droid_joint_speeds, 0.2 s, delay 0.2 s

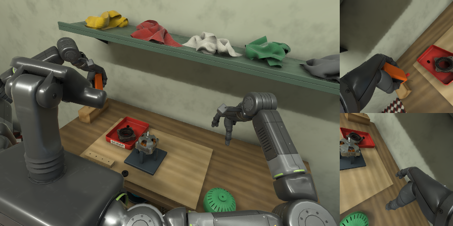R joints 119 69 -84 98 104 -77 -3, 498 -322 255, 0 0 -100, 82 57 0, 91, tips 15 -6 124, 23 100 126, 6 100 125, -10 41 66, -22 39 60. L joints 105 57 -65 100 77 -87 28, 544 283 261, 3 4 -100, -98 21 -2, 36, tips 5 -23 123, 21 -74 125, 4 -74 126, -12 -73 121, -28 -72 109. Torso joints 201. Base. Camera -126 -300 711, 79 24 -56, 36 -93 11

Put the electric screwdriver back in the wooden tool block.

[0.00, 0.00, 0.00, 0.00, 0.00, 0.00, 0.00, 0.05, 0.000, 0.000, 0.000, 0.000, 0.000, 0.000, 0.000, 0.000, 0.000, 0.000, 0.000, 0.000, 0.000, 0.000, 0.000, 0.03, 0.08, -0.20, -0.48, -0.12, 0.22, -0.15, 0.78, 0.000, 0.000, 0.000, 0.004, -0.007, 0.002, 0.000, 0.000, 0.000, -0.004, -0.007, 0.003, 0.000, 0.000, 0.000, 0.000, 0.000, 0.000, 0.00]
